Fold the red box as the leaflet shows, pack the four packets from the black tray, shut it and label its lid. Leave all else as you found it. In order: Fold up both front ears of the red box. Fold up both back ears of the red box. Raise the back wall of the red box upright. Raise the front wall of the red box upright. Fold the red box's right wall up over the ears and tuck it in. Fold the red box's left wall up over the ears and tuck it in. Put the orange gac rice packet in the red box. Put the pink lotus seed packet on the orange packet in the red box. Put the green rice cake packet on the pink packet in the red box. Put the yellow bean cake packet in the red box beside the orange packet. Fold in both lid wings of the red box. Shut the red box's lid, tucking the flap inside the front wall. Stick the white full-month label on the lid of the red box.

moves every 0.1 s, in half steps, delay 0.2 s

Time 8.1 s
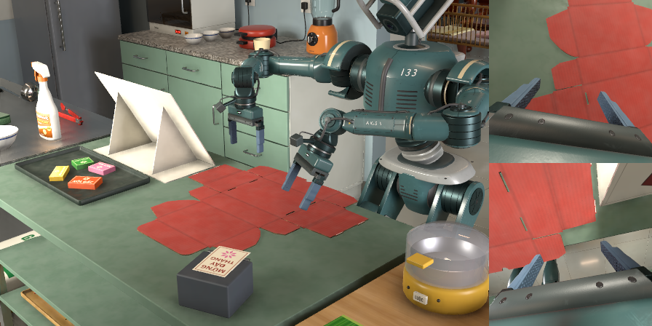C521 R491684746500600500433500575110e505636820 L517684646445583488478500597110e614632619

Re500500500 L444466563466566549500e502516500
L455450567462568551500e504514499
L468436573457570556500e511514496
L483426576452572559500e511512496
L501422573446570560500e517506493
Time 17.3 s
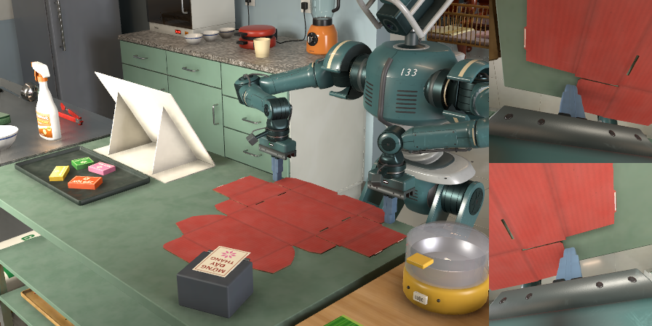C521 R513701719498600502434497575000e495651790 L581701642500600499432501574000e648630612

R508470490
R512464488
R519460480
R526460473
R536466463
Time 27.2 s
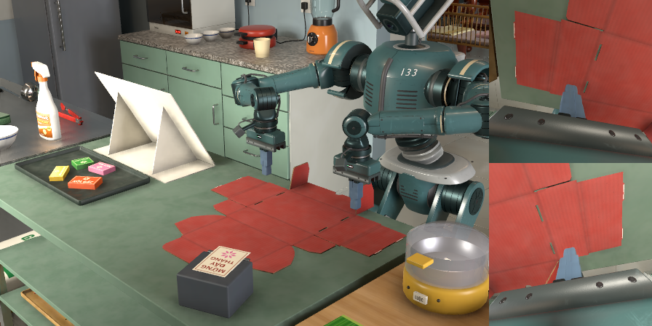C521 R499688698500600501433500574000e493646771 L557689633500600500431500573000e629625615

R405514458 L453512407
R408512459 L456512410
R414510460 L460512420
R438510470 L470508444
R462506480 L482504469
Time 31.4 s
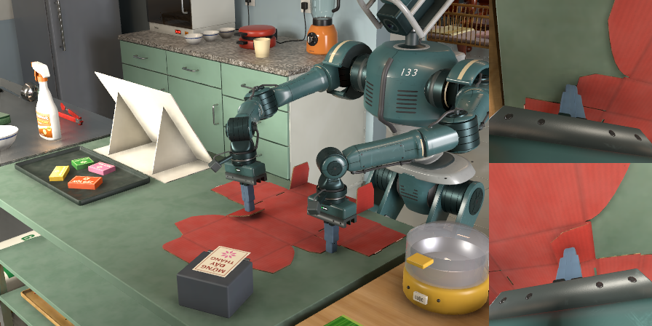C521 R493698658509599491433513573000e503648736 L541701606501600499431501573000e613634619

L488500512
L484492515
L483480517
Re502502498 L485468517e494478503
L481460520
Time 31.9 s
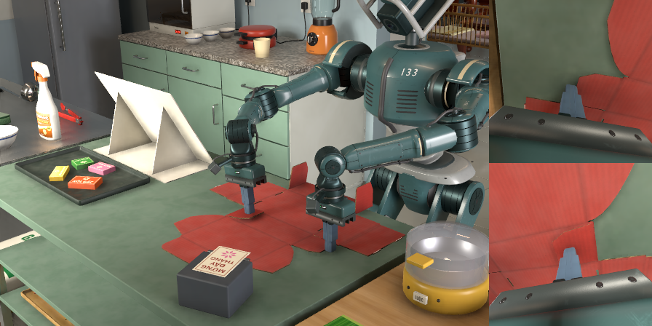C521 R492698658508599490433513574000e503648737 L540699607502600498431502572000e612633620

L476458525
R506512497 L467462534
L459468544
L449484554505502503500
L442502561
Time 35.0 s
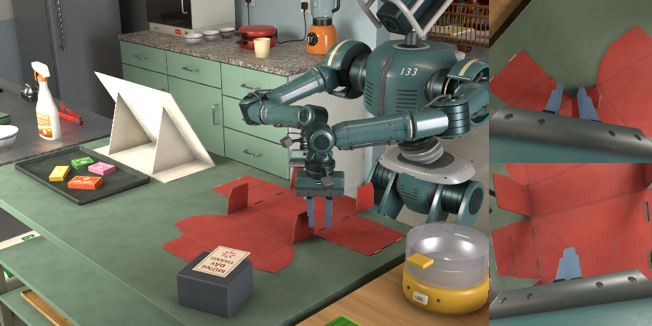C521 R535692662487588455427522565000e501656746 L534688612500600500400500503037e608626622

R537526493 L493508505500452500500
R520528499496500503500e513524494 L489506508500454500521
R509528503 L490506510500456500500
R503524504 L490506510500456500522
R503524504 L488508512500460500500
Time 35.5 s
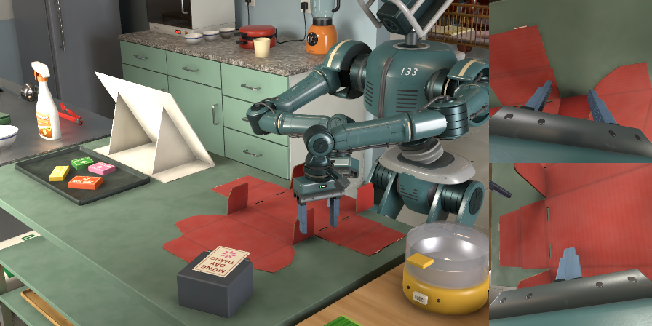C521 R546698660481584449426522563000e505662742 L533690613500600500409500458077e607627623

R503528504 L484510515500466500518
L478512522500476500500
L472514525500488500500
R503530504 L476512523500494500500
L482508515
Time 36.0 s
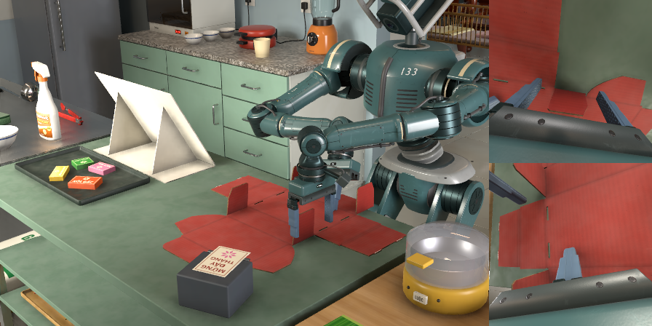C521 R546699660480582447426523563000e505662742 L529692618500600500426500433105e602628626

L491504506
L496502501
hold
hold
R503530508 L500500502
R506530511 L503500506
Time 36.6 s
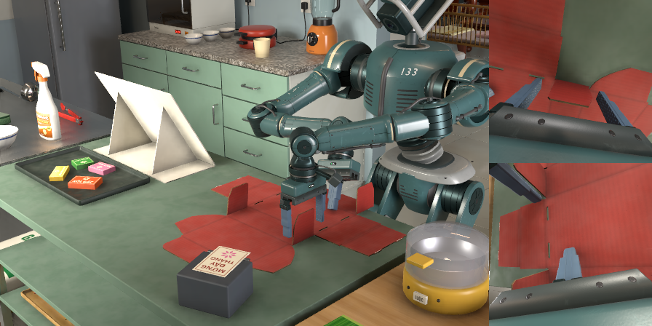C521 R546699660480582446426523563000e505662742 L526693621500600500427500431105e600629627

R507530517 L503500508
R510530523 L506500509
R510530523 L504502511
R510530521 L503502508
L501502504
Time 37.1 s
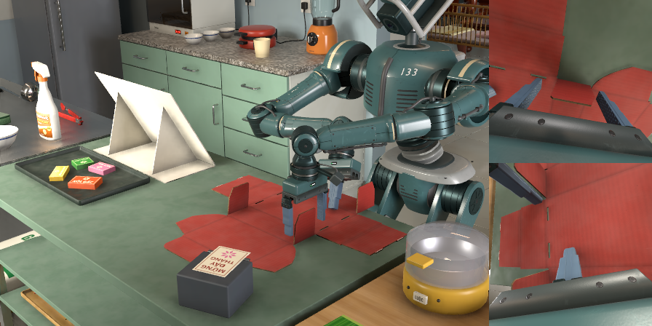C521 R547699662480581445425523562000e505662743 L527693624500600500427500431105e601628626

L500500500
hold
hold
L502502502
L509502503
L515500505
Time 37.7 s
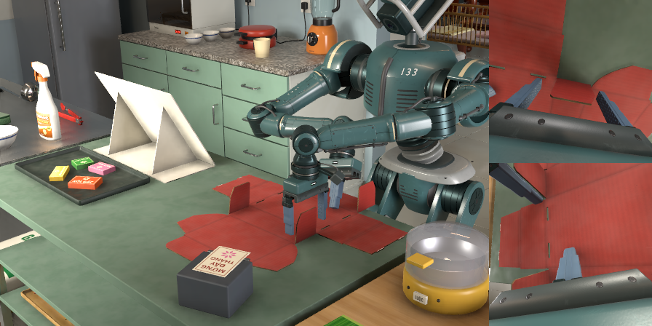C521 R548699662480581445425524562000e505663743 L527693625500600500427500431105e602628626

L520500509
L518496509500498500500
L516490509
L517482513502500498497e513478496
L519472517e513474496
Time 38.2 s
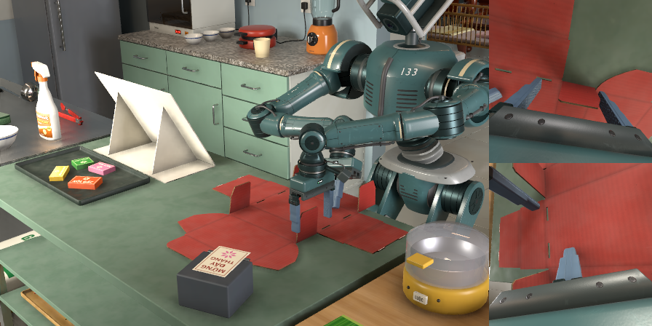C521 R548699663480582446425523562000e505663743 L531692626499600499428499431106e605627624

L523466524505500495500
L528468530508500490483
L534472535516502485500
L541480539521502478491
L544492541524500473500
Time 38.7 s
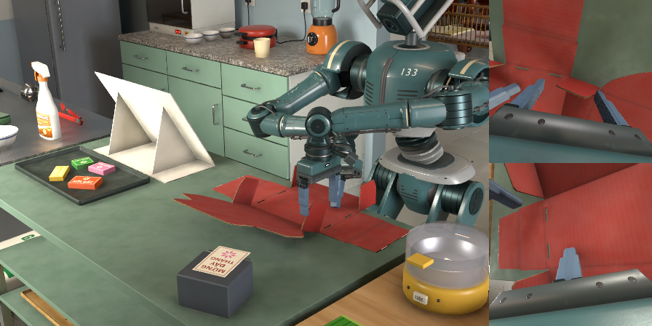C521 R549699663481582446425523562000e505663743 L537682632502600503428504431088e610621622

L542504541526500473500
R496526501 L537518538521500478500
R496524499 L532530531515500483500
R497514496 L524534520
R501502494506498499500 L517536513510502490500
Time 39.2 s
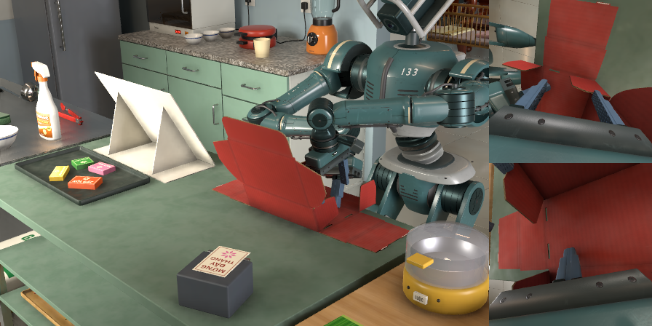C521 R549699663481582447425523562000e505663743 L546678641517597517430523432085e611621622

R514486498
R527472505
R540474521
R553486533
R564498542
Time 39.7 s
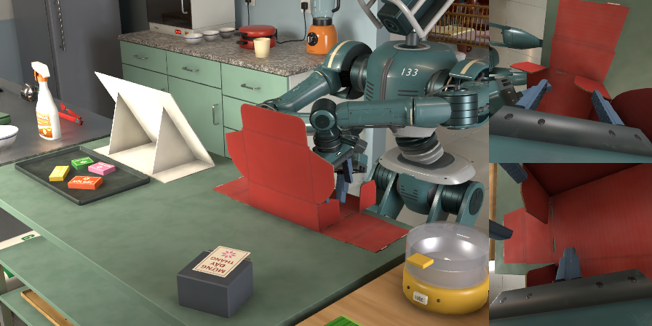C521 R553695665481584448425522562000e506661740 L548678642518597518430525433084e612621621

R566508543e522492464
R564512542e519476458
R558512539e520466454
R544512531e517464460
R527508518e513466469
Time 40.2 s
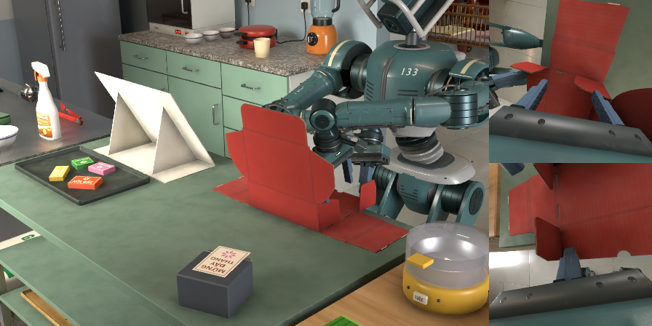C521 R571695676481583448425522562000e511659731 L548678642518597518430525433084e612621621

R511506506
R502504502
hold
hold
hold
hold
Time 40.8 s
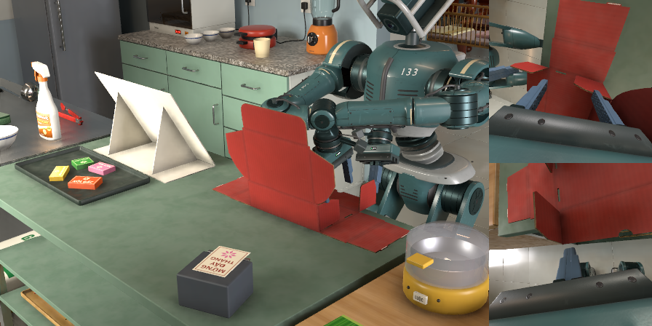C521 R577696680481584448425522562000e514653724 L548678642518597518430525433084e612621621

R497502494
R495504495
R495504495
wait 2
R495510497
R493520497500498500500
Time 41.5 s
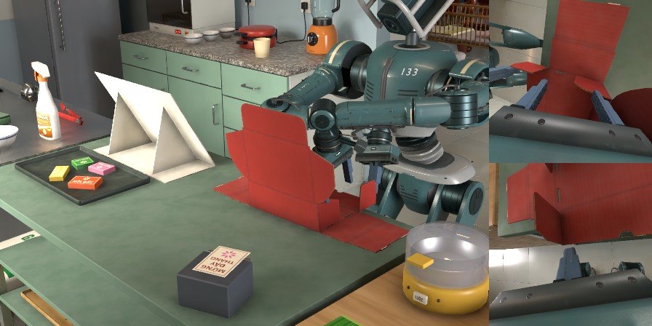C521 R576696679481584448425522562000e513653725 L548678642518597518430525433084e612621621

R489532496
R486540492500498498500
R484532489502498498500
R483516487502498500500
R483494487
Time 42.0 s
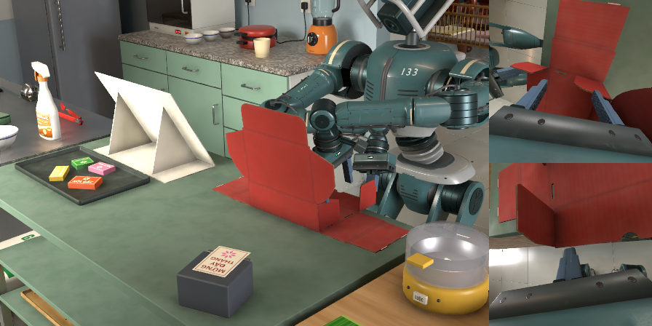C521 R574703679483584448424522561000e512655727 L548678642518597518430525433084e612621621

R485474486
R485458484
R482452481
R477452476
R470454469 L506530501506500491500
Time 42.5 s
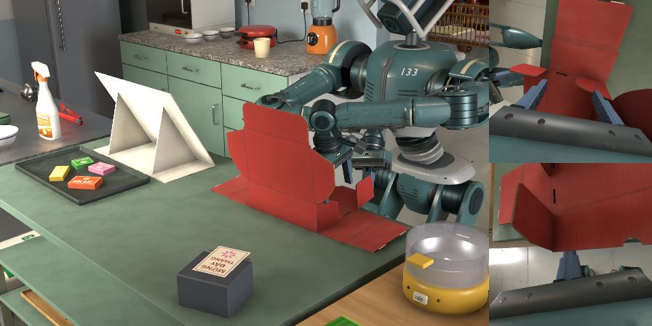C521 R571696676483584449423522561000e509650729 L548679642517597518430525433085e612621621

R466460465
R463468464
R466476465
R468486469
R475488472
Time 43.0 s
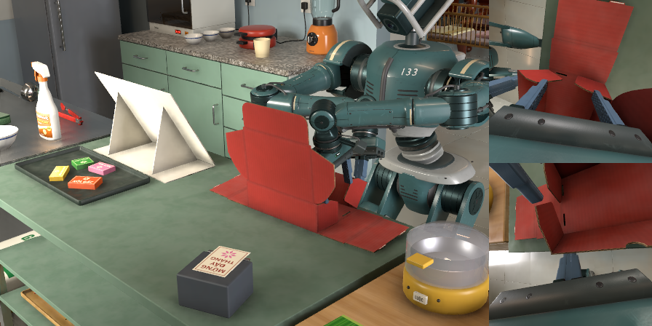C521 R564687670483584448423522561000e506644730 L548679642517597518430525433085e612621621

R477490474
hold
hold
hold
R481494475494502503500
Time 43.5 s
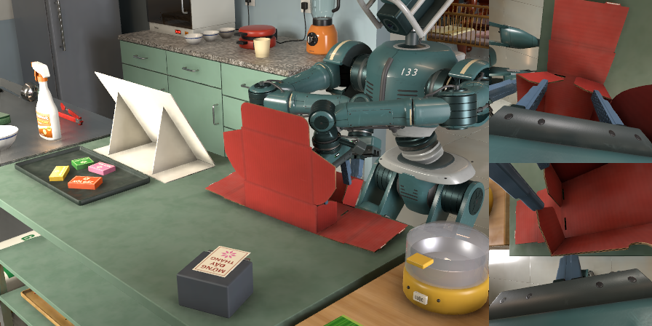C521 R562686668484585450423521560000e505642732 L547679641517597517431524432084e611621621

R480494467
R477494459494500501500 L513532514505502495500
R476492455 L515534518502502498504
R476486455 L517538517496500503500
R493498481 L514538500491496508503
R496500490498500502500 L515538495490496510500
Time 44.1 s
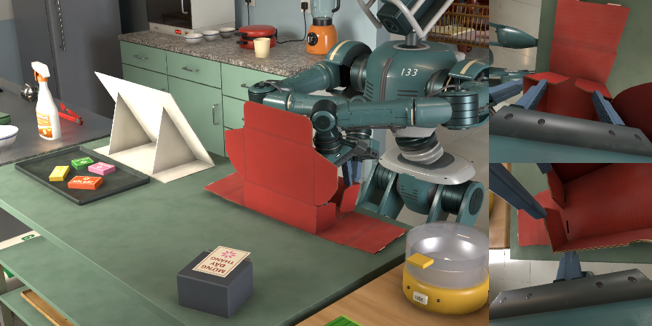C521 R559686663485584449423522559000e505642732 L547680641515598515430521432088e613621621

L513538492489496508504
L509536492493496505500
L507534493496496501500
L508534497500498498500
hold
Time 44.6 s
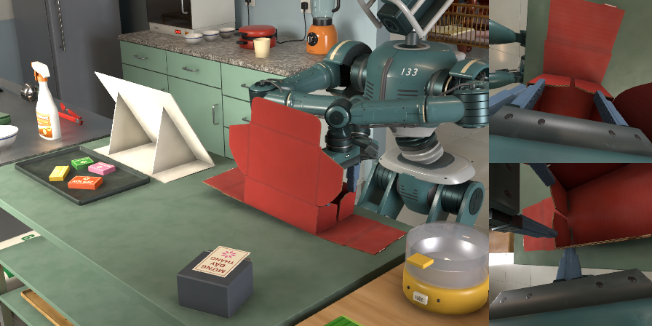C521 R558685661484584448422522559000e505642731 L549682640499600501430500428094e620619618

hold
hold
hold
hold
R500502498
R500502500
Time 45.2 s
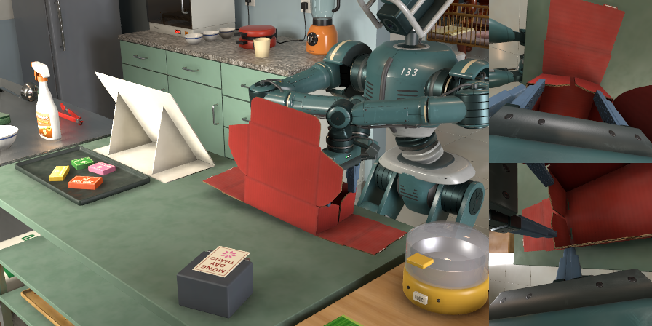C521 R559685661484584448422522559000e505642731 L549682640500600502431501428093e620620618

hold
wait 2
R503500504
R504500513 L502534500
R497496529 L500534502
R485494543 L499534504
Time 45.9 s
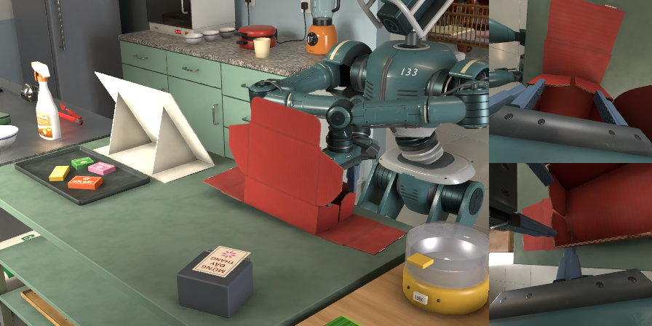C521 R559685662484584448422522559000e505642731 L549682640500600502431501428093e620620618

R464490559502500498500e467498557 L499534504
R443488569506500497500e456496583 L501534504
R424492576511500496500 L502534502
R413494580517502495500
R405496584521502492500 L504534499
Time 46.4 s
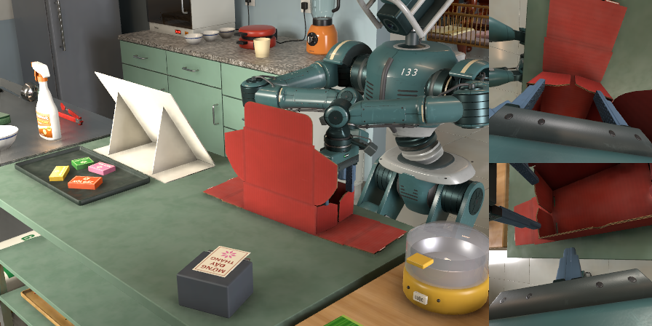C521 R553683676485584449423522559000e498641744 L548682641500600502431501428093e619620618

R397498585525502492500
R394500581525502492500
R391502576525502492500
R389506564523502494500
R387510548522504496500
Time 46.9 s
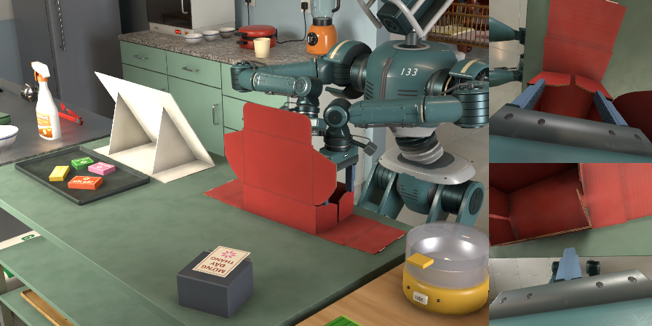C521 R528681699490593465425516564000e491636780 L547682641500600502431501428093e619620618

R381514537522504498500
R378516532522502498500
R381518525520500499500
R388520520518500499500
R404524507516502499500
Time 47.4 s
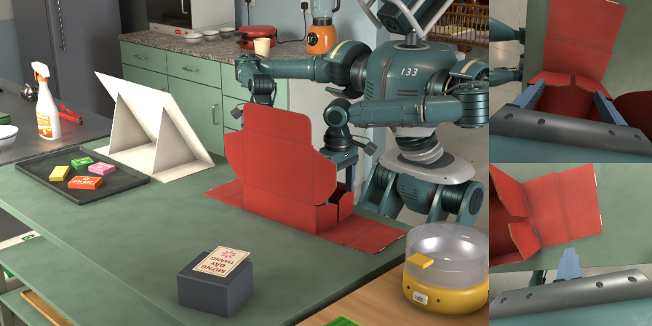C521 R497683714495599485427507568000e494635796 L547682641500600502431501428093e619620618

R419528492512502498500e491498459
R435532477510500496500
R452530470508500497500
R467524473506500499500
R478518481504500499500
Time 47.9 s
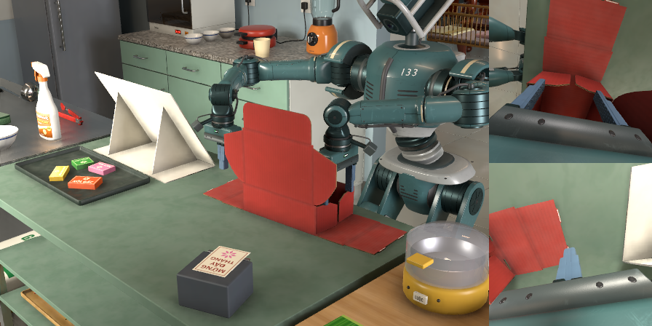C521 R471690715499600498428501569000e492636786 L547682641500600502431501428093e619620618

R490510490
hold
hold
R497512494
R495524493500498500500
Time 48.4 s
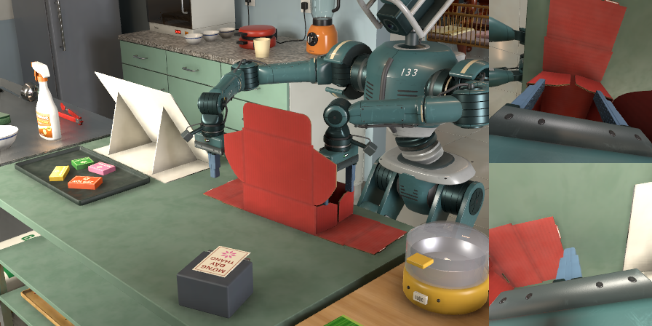C521 R468693712500600500428500569000e492637782 L547682641500600502431501428093e619620618

R494534491
R496536490
R499530494
R497518496
R498510498
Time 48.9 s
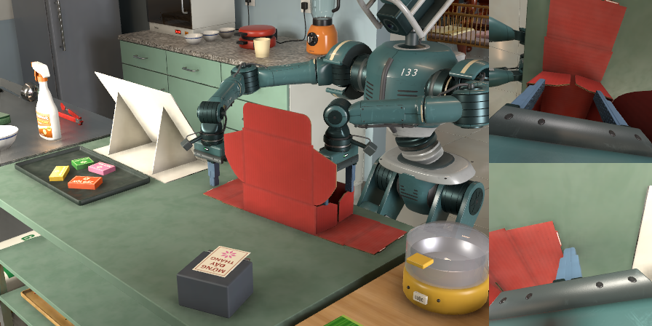C521 R467700711500600500427500568000e492640780 L547682641500600502431501428093e619620618

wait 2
R499510496
R501508494
R506508491
R510506488
R510504486
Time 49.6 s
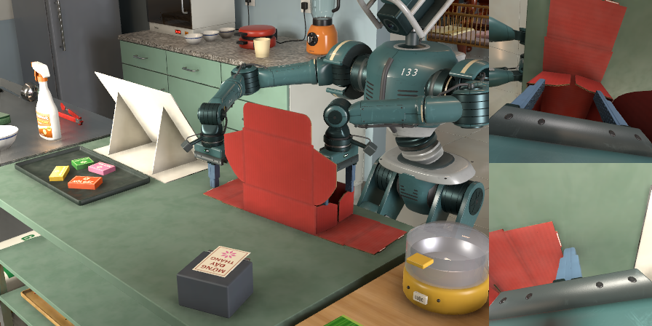C521 R467700710499600500427499569000e492640780 L548682641500600502431501428093e619620618

R508500488497500496500
R506490491492500491500
R508478488487498486500
R513464483485498482500
R519458478484500480500
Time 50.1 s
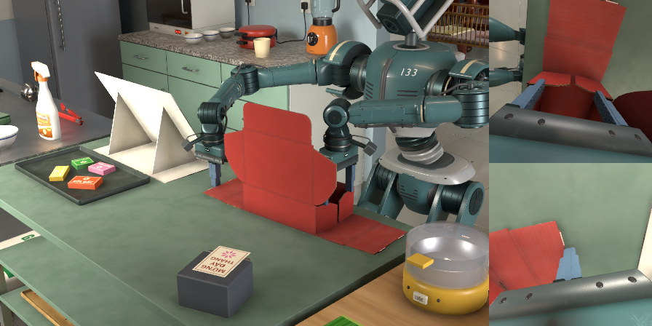C521 R468698709504600496427506569000e492640781 L547682641500600502431501428093e619620618

R529456470487500484500
R540460461490498490510
R549474453
R554494450499498496540
R545510456
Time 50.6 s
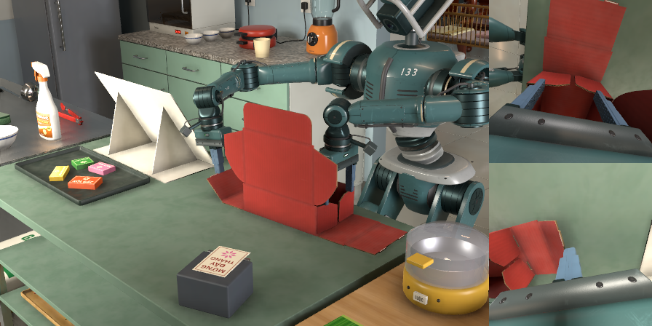C521 R475687703513598487428519567009e492638780 L548682641500600501431501428093e619620618

R540522462500500498540
R533536468498500498535
R527546471498500498531
R522544478
R517536481
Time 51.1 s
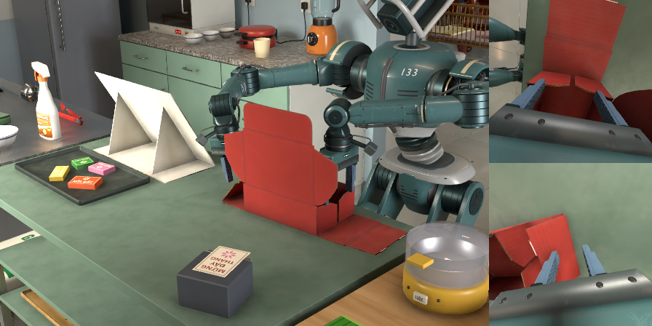C521 R485693693514598486429520567054e492641774 L548682641500600501431501428093e619620618

R510526488
R503518493
hold
hold
R503510495
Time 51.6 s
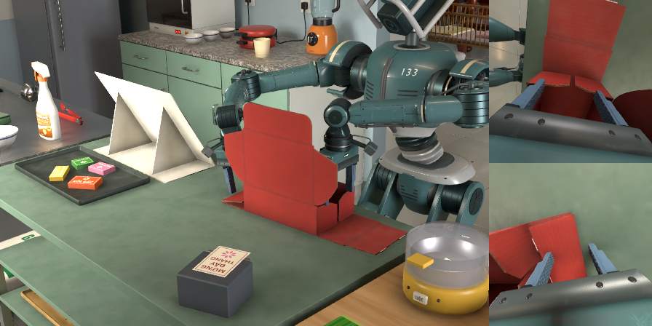C521 R487698691514598486429520567067e492643772 L548682641500600501431501428093e619620618

R507510493500500498494
R510510488
R512510486499498496488
R508504488495498493500
R503496493490500488500
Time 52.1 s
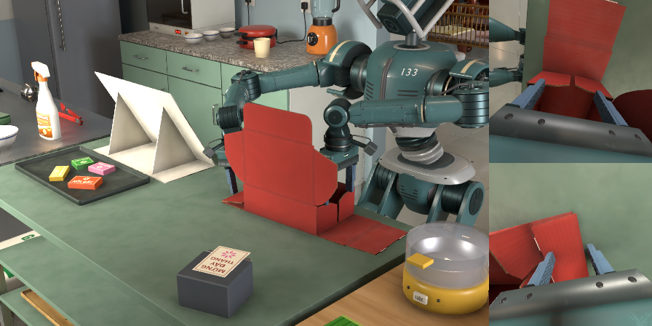C521 R489698690514598486428520567055e492643771 L548682641500600501431501428093e619620618

R503486493477500474500
R505478493467500461500
R507470493458498457500
R509462492452498456500e507522550
R516454487454498469500
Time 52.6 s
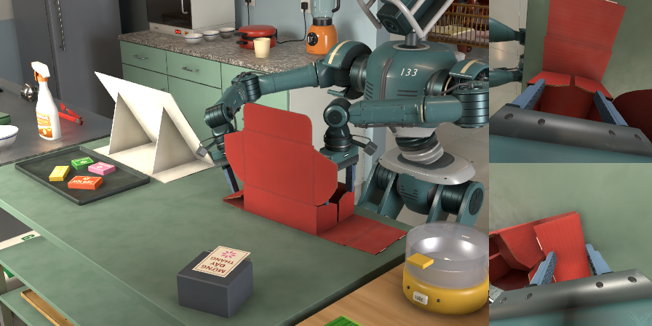C521 R488695690533589469435545561057e492646777 L548682641500600501431501428093e619620618

R527450479464498490503
R541454468473498509500
R550464461479498520500
R557480453486500527500
R559496453495504529505
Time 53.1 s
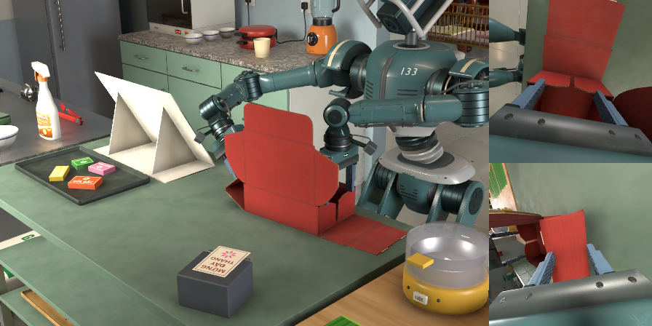C521 R492682688540572443438567541061e494648788 L548682641500600501431501428093e619619618

R554512452501506530500
R544530450507508529504
R526540451511510529500
R499518460512514532505
R493524473518518533500
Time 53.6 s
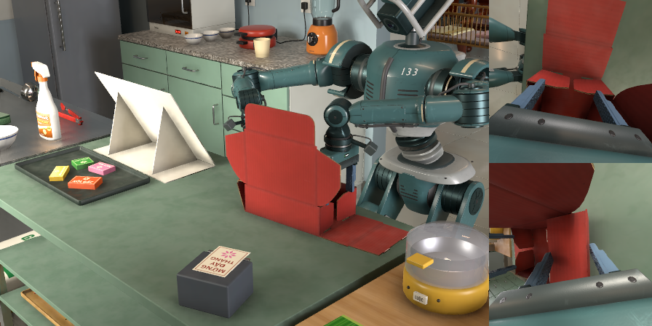C521 R503681675508582444422540548070e492643780 L548682641500600501431501428093e619619618

R493534483522520533490
R493538495524518530500
R491538506521516525490
R482546513517514517490
R475552521516512511490
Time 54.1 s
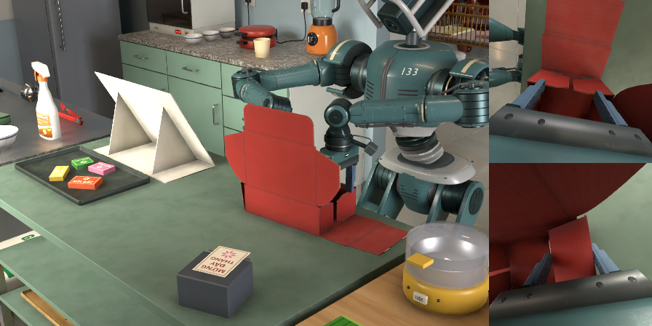C521 R503687671477588459423509563071e492641764 L547682640498600500431499428092e619619618

R468558526517512507490
R464564529
R461564531
R457564534 L505534505
R456562536
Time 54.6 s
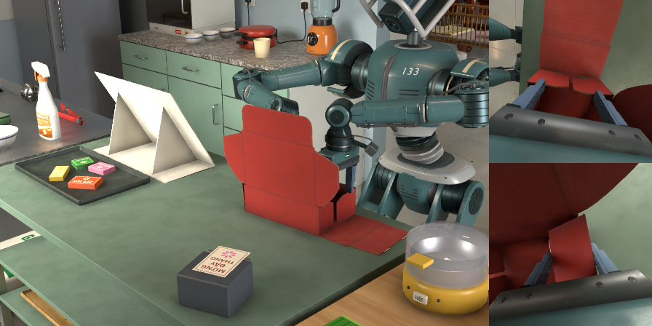C521 R503687671474587458424508564070e492641764 L547682640497600500431498428092e619619618

R456560536
R457560534523512506500
R459558534
hold
R461558531
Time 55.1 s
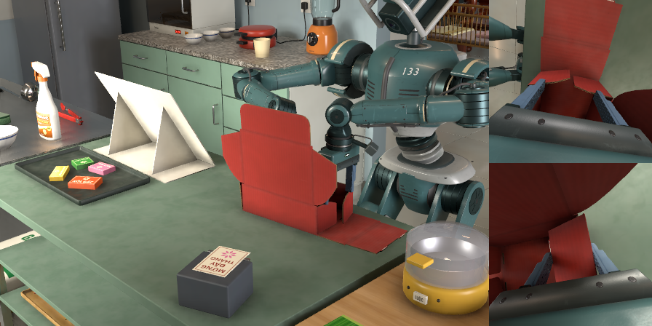C521 R502687673474587458424508564069e492641767 L548682641497600501431499428093e619619618

hold
hold
hold
hold
R469550522
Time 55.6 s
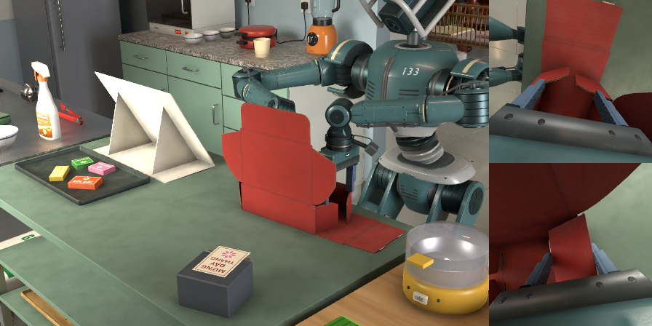C521 R501687674473587458424508565069e492641767 L548682641498600501431499428093e619620618

R475542519
R482528511
R489514504
R494506501
R496502499
R498504498511504504500
